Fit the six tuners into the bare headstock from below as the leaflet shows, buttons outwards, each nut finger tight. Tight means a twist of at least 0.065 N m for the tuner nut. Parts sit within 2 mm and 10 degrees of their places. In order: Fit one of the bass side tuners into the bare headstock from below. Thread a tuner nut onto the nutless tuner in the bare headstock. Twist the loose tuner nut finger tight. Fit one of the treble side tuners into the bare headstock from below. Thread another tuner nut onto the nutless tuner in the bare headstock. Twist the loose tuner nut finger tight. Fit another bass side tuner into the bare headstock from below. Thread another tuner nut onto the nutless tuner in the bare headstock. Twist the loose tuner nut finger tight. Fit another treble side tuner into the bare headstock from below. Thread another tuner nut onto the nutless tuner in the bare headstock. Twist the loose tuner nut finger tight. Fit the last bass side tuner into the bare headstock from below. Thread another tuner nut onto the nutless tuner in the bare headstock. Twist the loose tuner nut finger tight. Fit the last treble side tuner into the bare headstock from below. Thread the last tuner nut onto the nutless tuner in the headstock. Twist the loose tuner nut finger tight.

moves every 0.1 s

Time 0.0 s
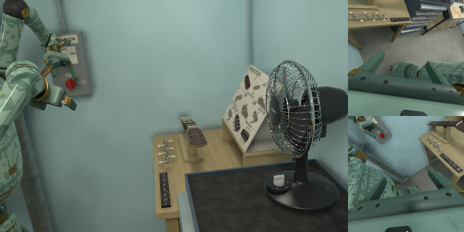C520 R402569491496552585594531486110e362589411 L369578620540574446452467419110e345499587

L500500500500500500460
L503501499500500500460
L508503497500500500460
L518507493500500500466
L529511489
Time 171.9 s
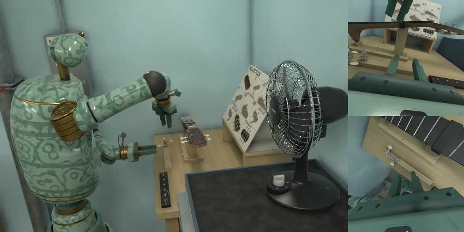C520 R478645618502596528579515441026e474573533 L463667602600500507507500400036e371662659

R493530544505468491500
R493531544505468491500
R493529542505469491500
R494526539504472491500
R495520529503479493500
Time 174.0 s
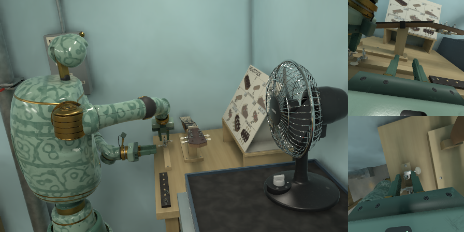C520 R472675648498593537600500505026e461602560 L463667602600500507507500400036e371662659

hold
hold
R500499500500500500474
hold
hold
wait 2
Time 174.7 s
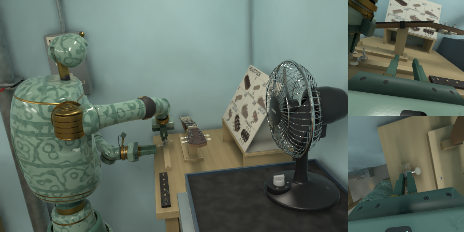C520 R472675648498593537600500505008e461602560 L463667602600500507507500400036e371662659

hold
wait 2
R500492500
R500483500
R500468499
R500459495
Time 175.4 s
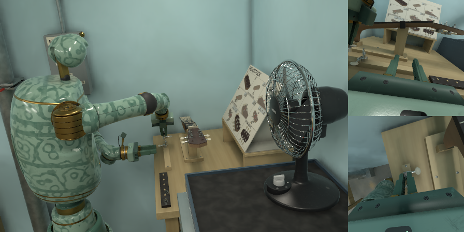C520 R472666648498593537600500505008e462598559 L463667602600500507507500400036e371662659

R500466480
R501480462
R502491450
R502496446
R501498445499499500500e517482452
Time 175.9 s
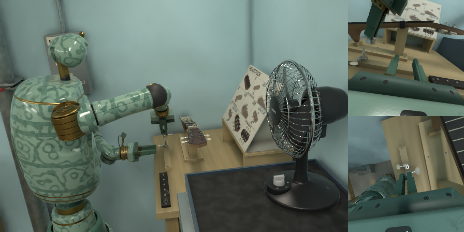C520 R474658627499593538600499505008e474585540 L463668602600500507507500400036e371662659

R501499446
R502499447
R502500450
R501500461
R500500475
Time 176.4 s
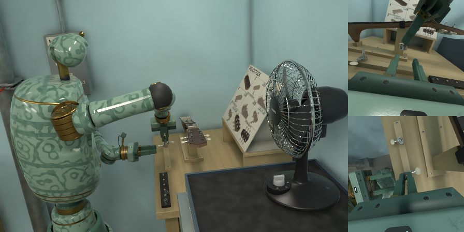C520 R476657604499593538600499506008e479579518 L463667602600500507507501400036e371662659

R500500488
R500500496
hold
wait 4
L506496500
L513493500499501500500
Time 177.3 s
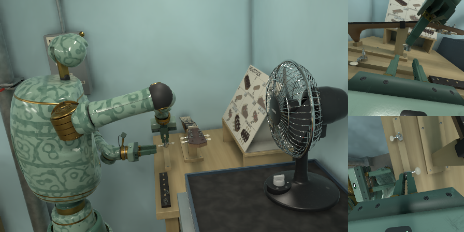C520 R476657602498593537600499506008e479579515 L464667602600500507507500400036e372662659

L520493500
L523495500
L521496500
L517497500
L509498500
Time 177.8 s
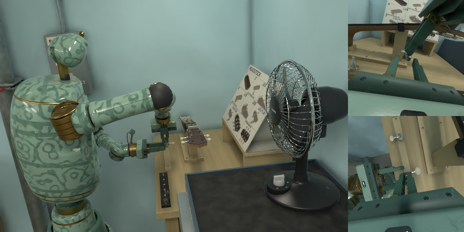C520 R476658602498593537600499506008e479579515 L474665602600500506506500400036e379662658

L503499500
hold
L499500500501500500464
hold
hold
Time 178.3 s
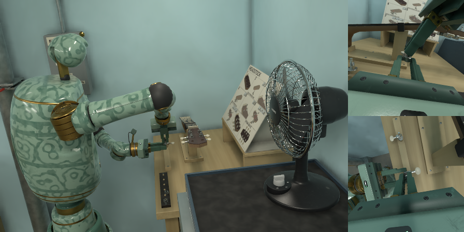C520 R476658602498593537600499506008e479579515 L476665602600500506506500400023e380662658

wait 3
R500500500500500500514
hold
hold
R499499499
R499498495
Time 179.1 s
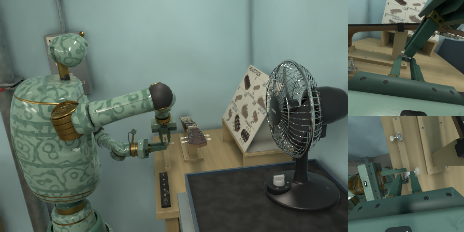C520 R476658602498593537600499506022e479579515 L475665602600500506506500400023e380662658

R499496489
R499495476499500500500
R498496461497500500500
R498499450494499500500 L500499499
R498503446491499500500
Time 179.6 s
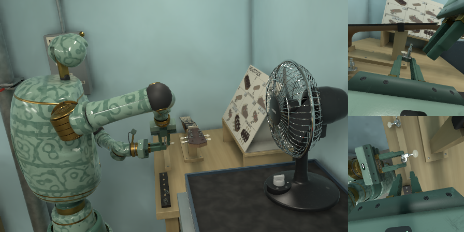C520 R476656587499594533600499506022e479576502 L476665602600500506506500400023e380662658

R498506444489500500500e492487469
R497507443489500500500e491488470
R497507442489500500500e489489471
R497508442488500500500e490498468
R498507443488500500500e489507463
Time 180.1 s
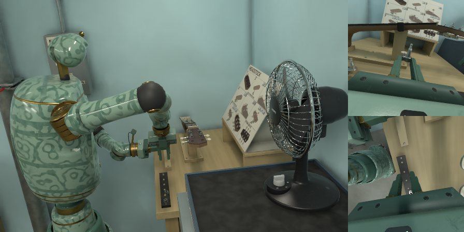C520 R476660558500599516600499506022e474571486 L476665602600500506506500400023e380662658

R497508444488500500500e488517461 Le499501500
R498514447490500500500e488525462 Le502500501
R499524454492500500500e489528470
R499528466494500500500e492528479
R499524481e496522489
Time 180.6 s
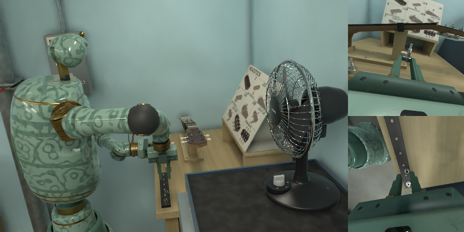C520 R476669533500600501600500507022e469583468 L476665602600500506506500400023e380662658

R500515492
R500507497
hold
hold
hold
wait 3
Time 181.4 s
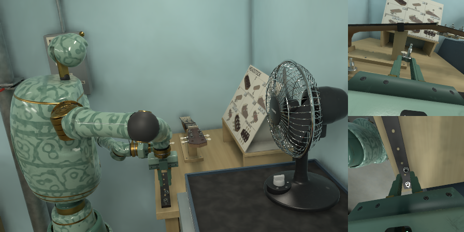C520 R476673531500600500600500506022e469586467 L476665602600500506506500400023e380661658

R499501500500504500500
R500504501500509500500
R500507501500516500500
R500510501500522500500
R500510501500525500500
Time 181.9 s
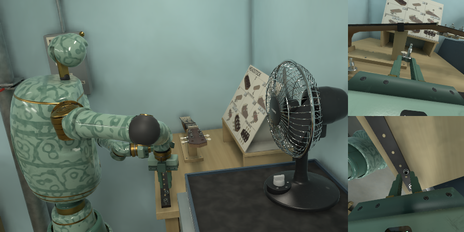C520 R476677532500600500598500481022e469589467 L476665602600500506506500400023e380661658

R500511501500523500500
R499512501500515500500
R499512500
R499508500
R500503500500500500478
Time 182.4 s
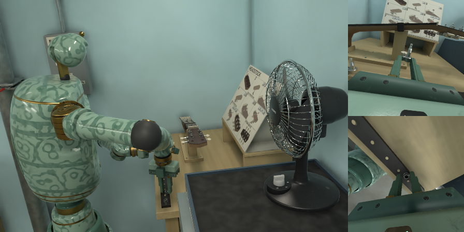C520 R476682532500600500593500464022e470594468 L476665602600500506506500400023e380661658

hold
R500499500
hold
hold
hold
Le505498503
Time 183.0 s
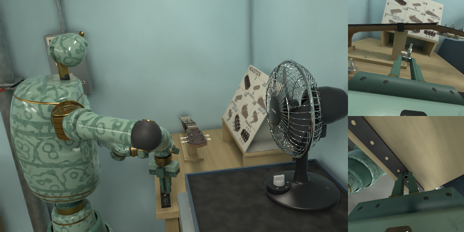C520 R476682532500600500593500464012e470594468 L476665602600500506506500400023e380661658

Le514494508
Le520490511
Le522487510
R499493500 L500499495e517492503
R499485500 L500499488e511500492
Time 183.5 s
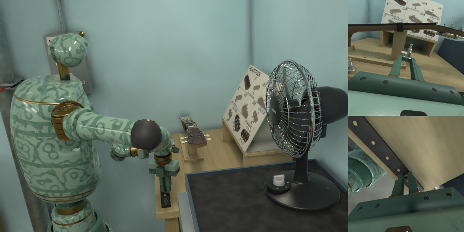C520 R476680532500600500593500464012e470593468 L476665601600500506506500400023e389657662

R500471501500492500500 L501497474e509509478
R500458502500482500500 L502495461499499500500e511513465
R500448503500473500500 L503494452
R500445504500468500500 L502494449500499500500
R500444504500466501500 L502494448
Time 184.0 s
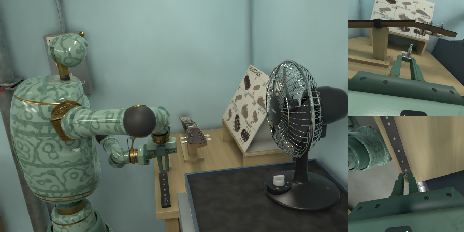C520 R476656534501600500600499503012e467581465 L478662579600500508508500400023e395663644

R500444504499465501500e492466501 L503494448500499500500
R501444504499465501500e491465502 L508494449
R501444505500465500500 L514493451
R506447506500463501500 L523492455
R513451508500460501500 L531491459e527481459
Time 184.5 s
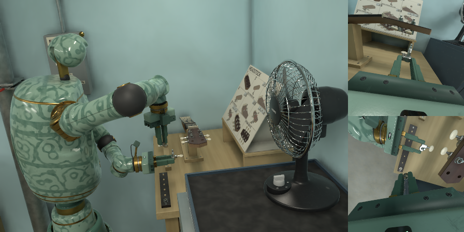C520 R478628536500600500578500563012e462565465 L487659554600499510510500400023e403662618

R527464511500458501500 L539492471e532476469
R540479513500458500500 L546493482e536471479
R549495513500461500500 L550493493500501501500e535470487
R552506513500464499500 L549493499e531469490
R552512513500467499500 L540495502e523474492
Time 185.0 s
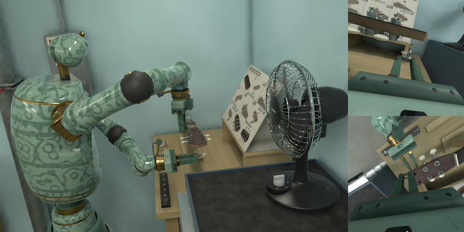C520 R497622542499600500525500597012e467560477 L508656548600499509509500400023e420647606

R551513513500469499500 L528496502
R542511510500475499500 L515498502
R530508507500482499500
R516505504501490499500
hold
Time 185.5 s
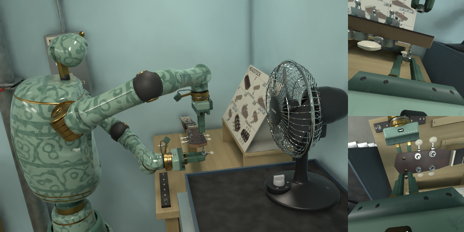C520 R516626548500600500485500599012e473563490 L516655549600500509509500400023e424643604

R501500500500499499500 L500499501
hold
hold
hold
R499500500
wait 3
